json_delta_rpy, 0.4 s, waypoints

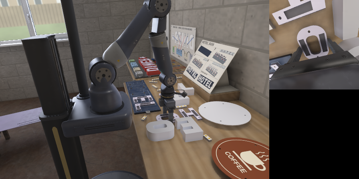R 372 46 13, 0 0 -100, 1 -100 0, 89. Base. Camera 114 -775 540, 10 92 -38, 99 -14 -7

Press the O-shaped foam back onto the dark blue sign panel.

{"arm": {"position": {"x": -0.7, "y": 2.3, "z": 5.9}, "rotation": {"roll": 0.0, "pitch": -0.1, "yaw": 0.0}, "grip": 0.66}, "base": {"forward": 0.1, "left": -0.1, "turn_left": 0.0}}
